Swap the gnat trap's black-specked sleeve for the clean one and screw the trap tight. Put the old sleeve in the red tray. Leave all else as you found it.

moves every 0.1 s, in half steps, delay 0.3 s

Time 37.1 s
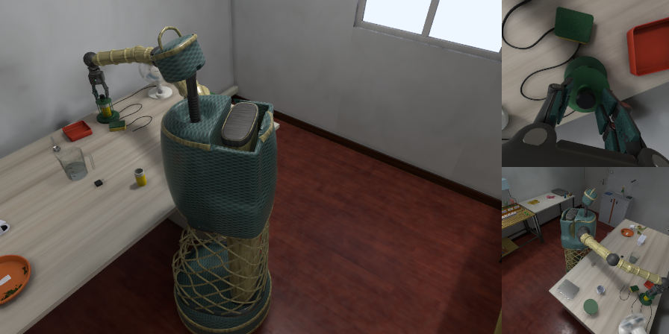C541 R270797761500600500400500491049e381717720

R500498498500604500500
R502500498500604500500
R500498498500600500500
R500496498500586500500
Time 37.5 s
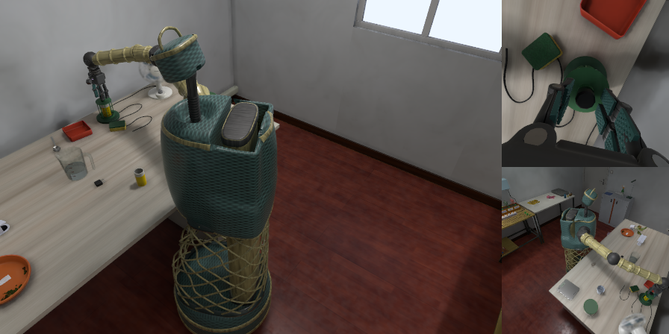C541 R270797761500600500424500565049e380715719

R500498498500566500500
R500498498500542500500
R500498498500522500500
hold
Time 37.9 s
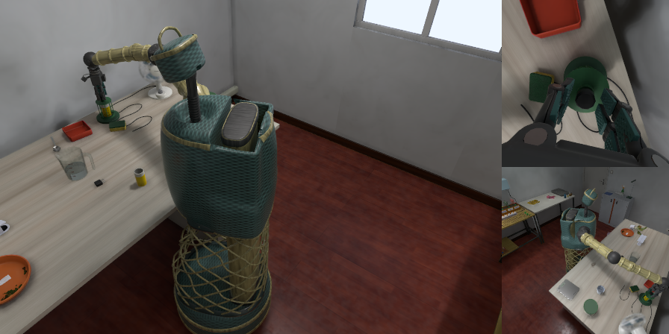C541 R270797761500600500488500599049e380713718

hold
R500498498500500500460
R500498498500500500460
R500500498500500500460
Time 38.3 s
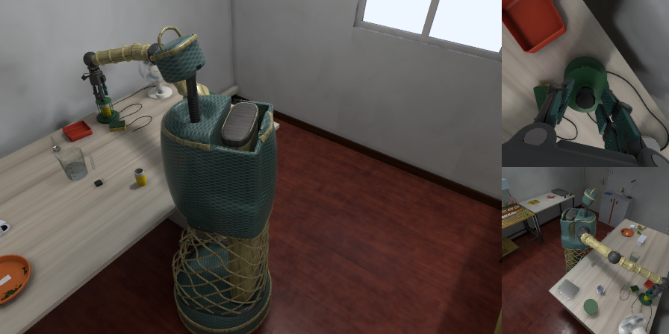C541 R270797761500600500509500600049e379712718

R500498498502500500465
hold
R500500498500474500500
R500498498502436500500
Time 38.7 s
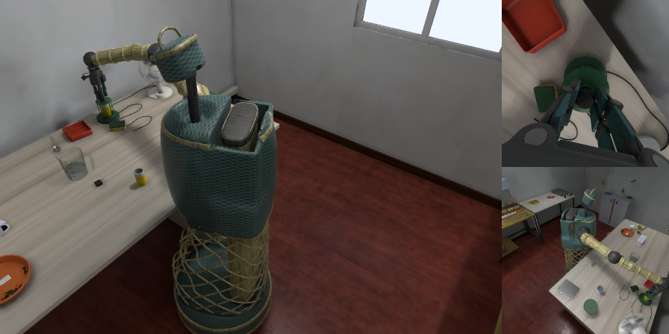C541 R270797761500600500509500600029e379712718

R500498498502414500500
R500498498502408500500
R500498498502406500500
R500498498502406500500
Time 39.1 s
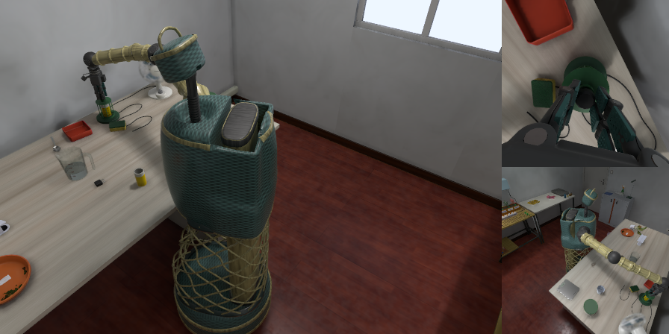C541 R270797761500600500486500599029e380713718

R500498498502406500500
R500498498502406500500
R500498498502406502500
R500496498502408502500
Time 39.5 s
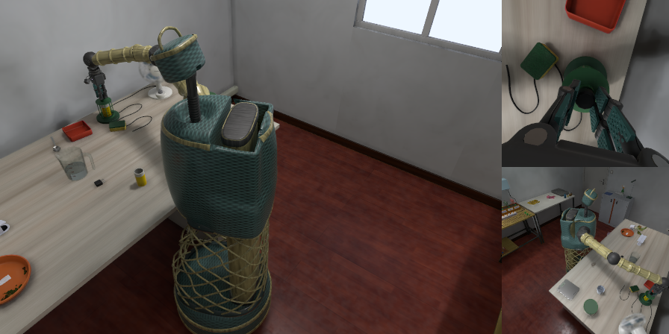C541 R270797761500600500425501566029e380715719

R500496498502420502500
R498496498502438502500
R498494498500462502500
R498494498500484502500
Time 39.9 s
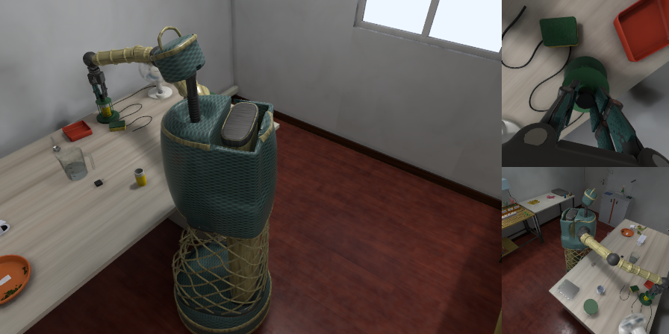C541 R270797761501600500400501501029e381717720

hold
R500496498
hold
R500494498500476502500
